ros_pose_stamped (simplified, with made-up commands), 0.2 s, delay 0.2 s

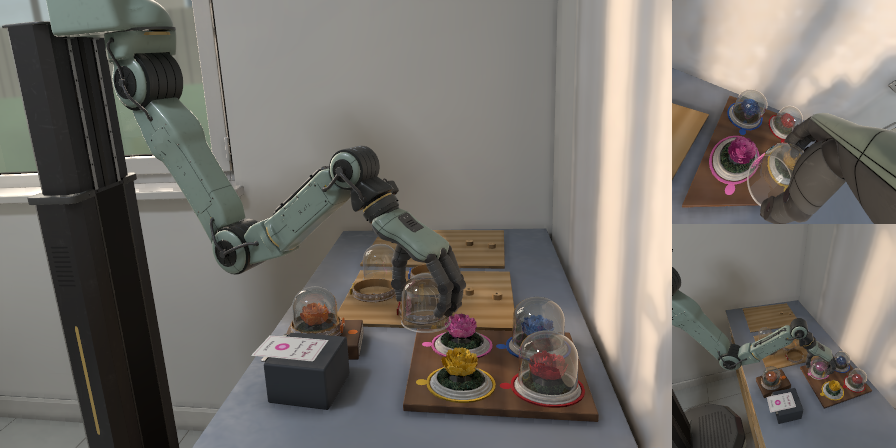R 668 -214 133, -1 1 -100, 90 -43 -1, 80, tips 21 7 149, 27 106 150, 5 108 150, -16 102 146. Base. Camera 750 -1186 550, -22 94 -27, 97 21 -8
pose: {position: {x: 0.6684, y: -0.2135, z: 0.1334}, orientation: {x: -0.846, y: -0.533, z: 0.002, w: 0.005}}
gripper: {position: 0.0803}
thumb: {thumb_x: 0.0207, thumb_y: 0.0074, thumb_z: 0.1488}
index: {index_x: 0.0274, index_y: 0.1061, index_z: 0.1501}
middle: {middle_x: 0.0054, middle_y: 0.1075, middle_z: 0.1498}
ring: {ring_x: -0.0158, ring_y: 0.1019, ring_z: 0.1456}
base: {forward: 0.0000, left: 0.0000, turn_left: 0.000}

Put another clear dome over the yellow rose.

pose: {position: {x: 0.7163, y: -0.2801, z: 0.1324}, orientation: {x: -0.847, y: -0.532, z: 0.000, w: 0.000}}
gripper: {position: 0.0656}
thumb: {thumb_x: 0.0203, thumb_y: 0.0124, thumb_z: 0.1490}
index: {index_x: 0.0272, index_y: 0.1023, index_z: 0.1503}
middle: {middle_x: 0.0055, middle_y: 0.1067, middle_z: 0.1497}
ring: {ring_x: -0.0158, ring_y: 0.1025, ring_z: 0.1456}
base: {forward: 0.0001, left: 0.0000, turn_left: 0.001}
